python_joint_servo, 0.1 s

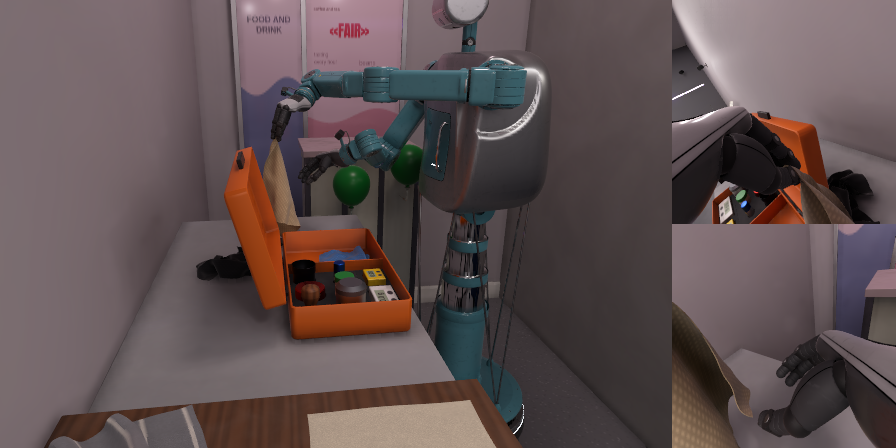R joints 35 11 -61 109 -29 -108 139, 500 -90 991, 74 20 -64, 26 -97 0, 44, tips 15 17 124, 21 77 125, 4 76 125. L joints 95 -22 -93 42 36 -113 126, 587 -13 1135, 40 20 -89, -32 -88 -35, 0, tips 15 -38 125, 22 -49 125, 5 -46 125. Torso joints 378. Base. Camera 620 1407 1340, -13 -94 -31, -99 14 0
right.servo_j([0.606, 0.200, -1.061, 1.900, -0.505, -1.892, 2.425])
right.gripper.move(0.044)
right.move_thumb(0.015, 0.017, 0.124)
right.move_index(0.021, 0.077, 0.125)
right.move_middle(0.004, 0.076, 0.125)
left.servo_j([1.652, -0.389, -1.622, 0.733, 0.636, -1.965, 2.199])
left.gripper.move(0.000)
left.move_thumb(0.015, -0.038, 0.125)
left.move_index(0.022, -0.049, 0.125)
left.move_middle(0.005, -0.046, 0.125)
torso.move(0.378)
base.move(0.000, 0.000, 0.000)

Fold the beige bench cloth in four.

left.move_thumb(0.016, -0.052, 0.120)
left.move_index(0.020, -0.040, 0.121)
left.move_middle(0.005, -0.043, 0.123)
